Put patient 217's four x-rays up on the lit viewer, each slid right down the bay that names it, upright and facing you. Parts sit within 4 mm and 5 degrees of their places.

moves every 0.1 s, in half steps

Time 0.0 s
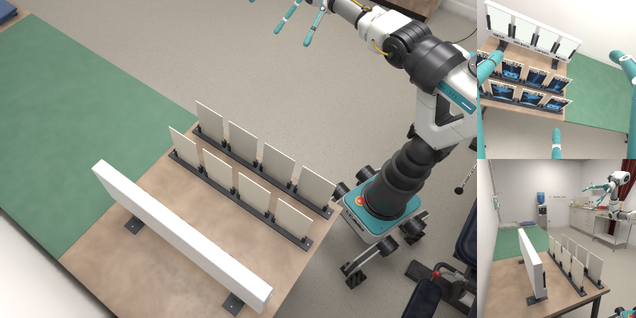C559 R521657443438555444435505576175t500404700i583548700m417548700e564690532

R504498498
R509502493502496500500t500506500i495497500m505497500
R518510486502490500500t500512500i490494500m510494500
R531524471506480501500t500512500i490494500m510494500
R545540456508470501500t500511500i491495500m509495500
R556550443510462501500t500511500i490495500m510495500
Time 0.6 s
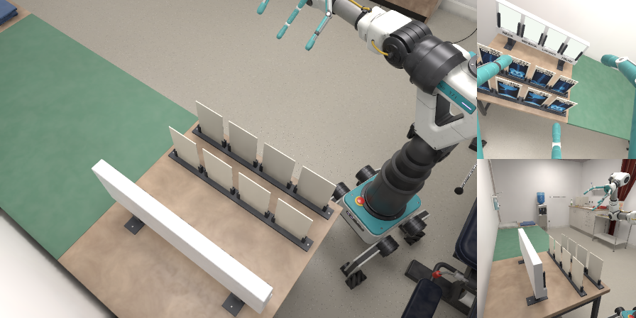C559 R524661439443556440429503570151t500419700i571541700m429541700e564692532

R565558436512458499500t500511500i491495500m509495500
R569560433512454499500t500511500i491495500m509495500
R569562431512452499500t500511500i491494500m509494500
R569562429512452499500t500511500i491494500m509494500
R569562429512452499500t500511500i490494500m510494500
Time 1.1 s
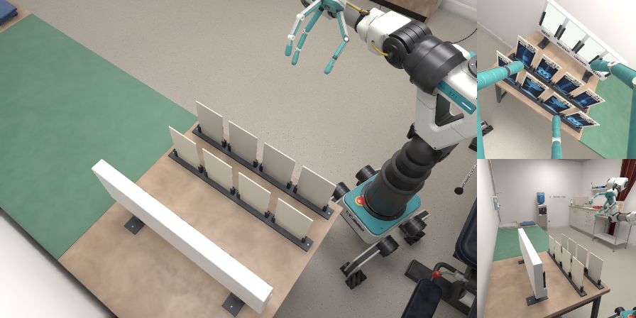C559 R539674425464562431410498544115t500438700i556532700m444532700e564696531

R569562429512452499500t500511500i490495500m510495500
R569562429512452499500t500511500i490495500m510495500
R569562429512452499500t500512500i490494500m510494500
R570562427512452499500t500512500i490494500m510494500
R570562427512454499500t500512500i490494500m510494500
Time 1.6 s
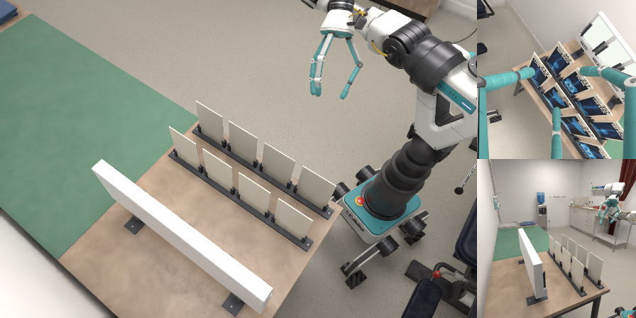C559 R553687410488569428401495512077t500457700i540523700m460523700e562692531

R570562427512454499500t500512500i489494500m511494500
R568562426512452499500t500512500i489494500m511494500
R568562424512452499500t500513500i489494500m511494500
R568564424512452499500t500513500i489494500m511494500e462392460
R570564425512454499500t500506500i489494500m510494500e454384441
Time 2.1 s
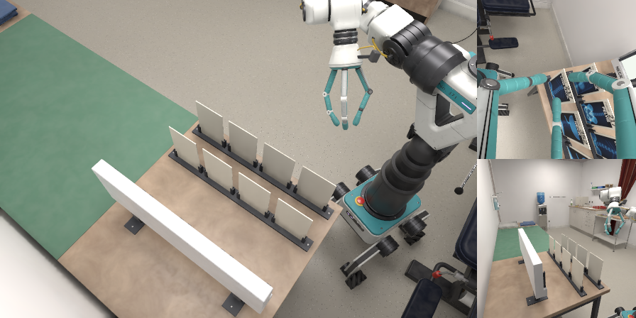C559 R568701395511575435402496478037t500478700i523513700m477513700e557671527

R570562425510454499500t500504500i495497500m505497500
R566560426510456501500t500503499i498499499m502499499
R559552436508462501500t500508498i494496497m507496497
R547542448506470501500t500501500i499499500m502499500
R534526465504480498500t500498501
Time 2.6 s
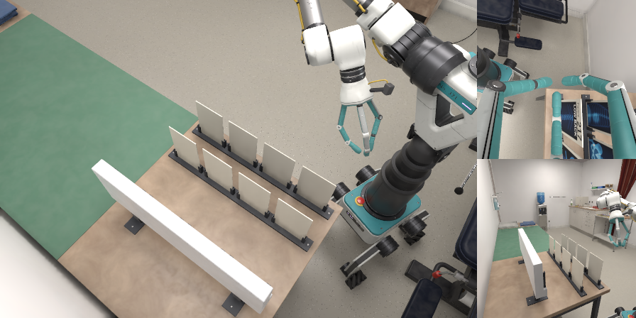C559 R581713382529580447413499451018t500486699i514508698m487508698e546647507

hold
hold
R504500498500498500500
hold
hold
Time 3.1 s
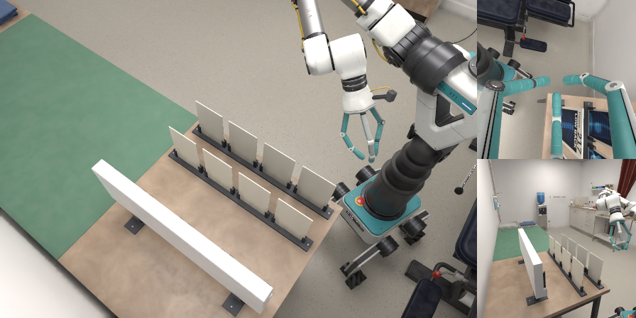C559 R584715380532580450415500447023t500482700i516509700m485509700e543645503

hold
B502495502
B504488506
B507479509
B509470513
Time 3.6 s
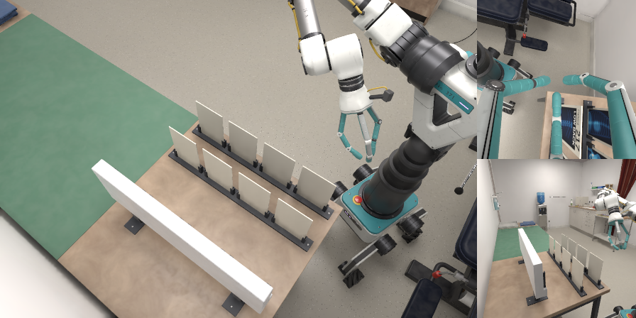C559 R581715381533581451416500445023t500482700i516509700m485509700e538646505

B512462516
B515456519
B518451522
B519447525
B520443527
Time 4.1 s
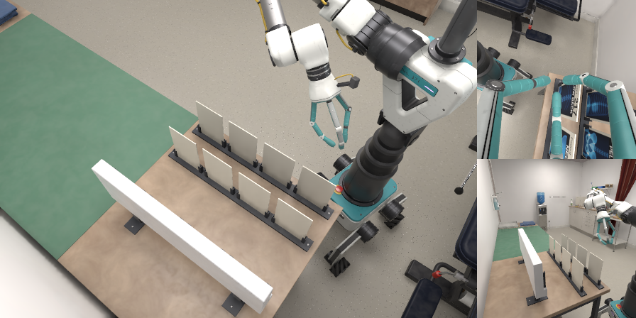C559 R562715392536580453421500439023t500482700i516509700m485509700e511646512

B522439528
B523436529
B523434530
B523434530
B523435529
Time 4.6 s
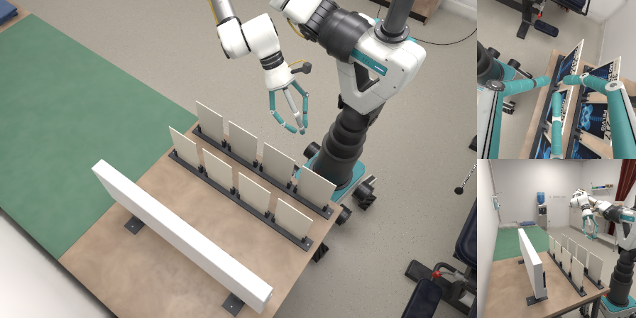C559 R536715405542580457428500430023t500482700i516509700m485509700e472646517

B523437528
B522440527
B520444526
B518449524
B516455521
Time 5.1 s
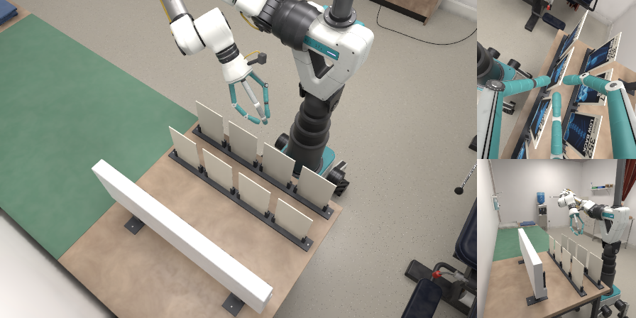C559 R512715413545580461435500424023t500482700i516509700m485509700e435645517

B513461517
B511468514
B508475511
R506498499 B505483508
B503492504
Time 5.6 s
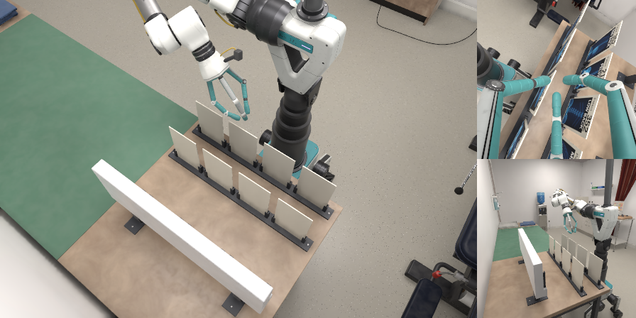C559 R497715417548580464440500420023t500482700i516509700m485509700e417644516

hold
hold
hold
hold
hold
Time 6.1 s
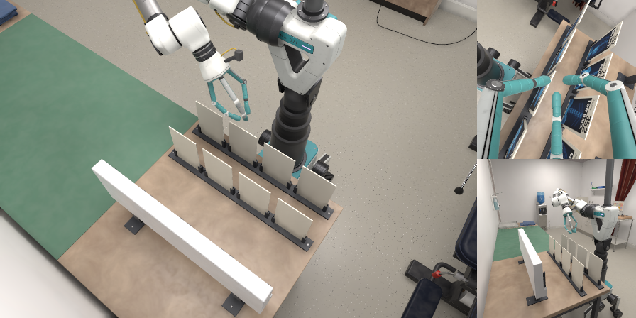C559 R498715416547581464440500420023t500482700i516509700m485509700e416644516

B500500500
hold
R500498500
R494498499500502502500
R486498499500504502500e504504520
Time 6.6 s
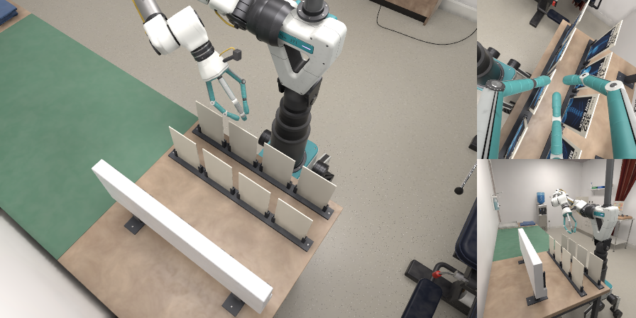C559 R497715416548580464440500420023t500482700i516509700m485509700e416645517

R480496498500506504500
R474494499500508504500
R468494499500508504500e507508535
R462494500500510504500e508510541
R456492500498510504500e512510545
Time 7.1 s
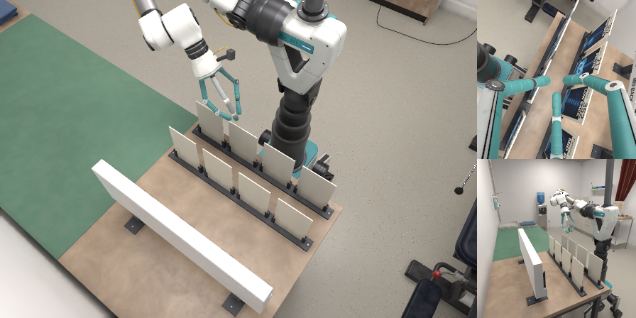C559 R490715416544581461435498424023t500482700i516509700m485509700e418645522

R452492501498512504500e511514549
R447490503498514504500e513514550
R443488504498514504500e513520552
R441488506498514504500e515520552
R439488506498514504500e515522554
